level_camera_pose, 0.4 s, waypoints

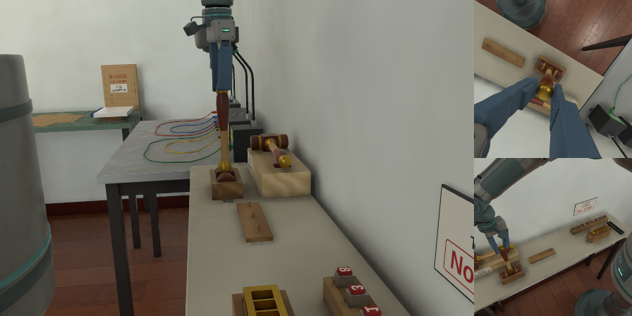R -43 79 1013, -1 100 0, -31 0 95, 28. Base. Camera 1155, -1 24 97, 100 3 0
R489520503499600500469500595028 B500500500

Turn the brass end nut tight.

R492520503500600499554501584015
